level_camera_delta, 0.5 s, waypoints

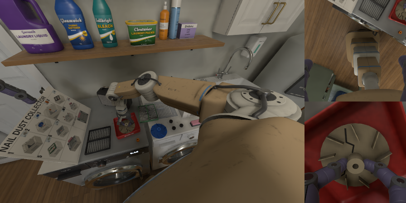R -181 618 401, -1 100 0, -99 -1 15, 18, tips 0 -17 146, 0 18 147. L -338 159 120, 0 100 0, 71 0 71, 126, tips 0 75 146, 0 -74 147. Base. Head -45 44. Camera 645, 0 70 72, 100 0 0

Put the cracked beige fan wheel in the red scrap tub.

R500500500500500500510t500491500i500507500 L500500500500500500500 B500500500
